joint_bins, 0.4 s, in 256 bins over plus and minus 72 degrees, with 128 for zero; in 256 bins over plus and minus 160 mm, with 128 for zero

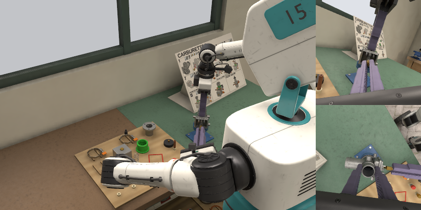R joints 113 16 -121 76 -61 74 -3, 535 -101 142, 0 0 -100, -78 62 0, 34. L joints 64 30 -118 115 -54 -64 -39, 468 -48 99, 78 -62 0, -56 -71 42, 7. Torso joints 387. Base. Camera -355 613 914, 73 -41 -55, -49 -87 1

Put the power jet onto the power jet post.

128 128 128 128 128 128 128 0 128 126 129 126 129 129 128 0 128 128 128 128
